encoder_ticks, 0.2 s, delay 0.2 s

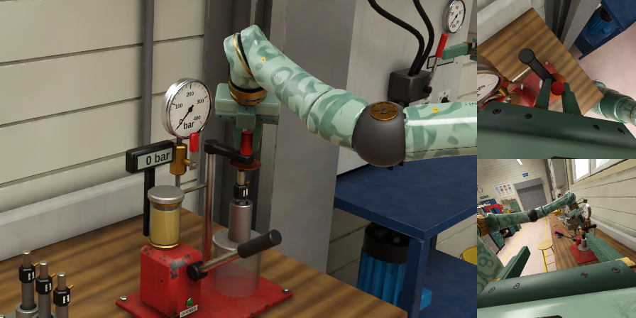R joints 34 31 -17 123 -99 71 -51, 391 -58 1312, 11 99 -7, 99 -11 2, 110. L joints 75 45 -54 61 116 -101 -10, 605 346 1167, 28 -35 -89, -79 -62 0, 21. Torso joints 467. Camera -304 1375 1634, 63 -70 -34, -73 -68 6
2438,2396,1852,3452,920,2858,1472,110,2898,2558,1437,2745,3371,898,1938,21,467

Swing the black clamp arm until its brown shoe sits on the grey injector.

2438,2397,1853,3453,920,2857,1473,110,2910,2543,1446,2670,3377,874,1875,0,467
